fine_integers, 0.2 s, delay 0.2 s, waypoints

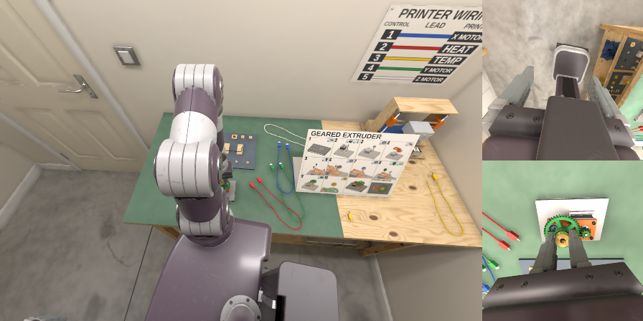R 99 -407 950, 0 -1 -100, 96 27 0, 24. L 387 145 1072, 0 0 -100, 0 -100 0, 94. Base. Head -79 58. Camera -47 -69 1698, 10 -52 -85, -98 -18 0
9943,-40701,95050,18903,25021,-70,2363,38688,14477,107233,-31411,4,6,9400,0,0,0,-13861,10151

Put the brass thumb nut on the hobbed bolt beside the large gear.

10004,-40653,95083,27679,14674,34,0,38734,14537,107206,-31422,3,3,9400,14,-39,1,-13859,10151
